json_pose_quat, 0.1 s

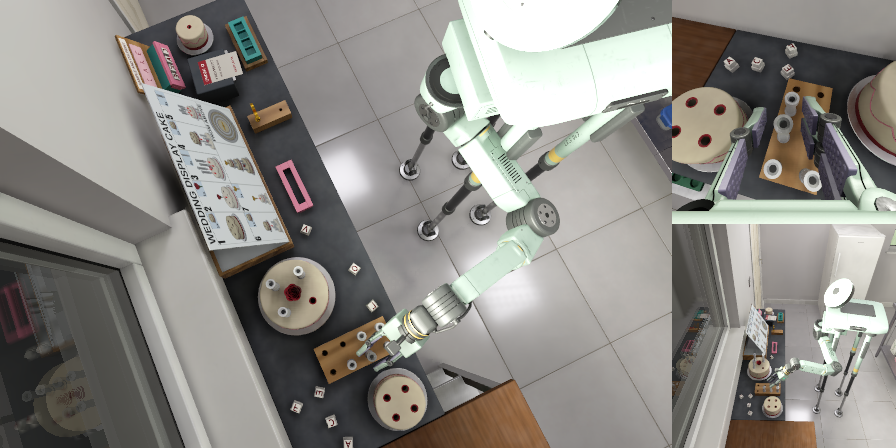R 546 541 138, 64 31 -70, 43 -90 0, 40. Base. Camera 610 451 1287, -5 -21 -98, -97 25 0
{"arm": {"position": [0.546, 0.541, 0.138], "rotation": [0.085, -0.899, -0.204, -0.377], "gripper": 0.040}, "base": [0.000, 0.000, 0.000]}

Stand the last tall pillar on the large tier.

{"arm": {"position": [0.546, 0.541, 0.116], "rotation": [0.085, -0.899, -0.204, -0.378]}}
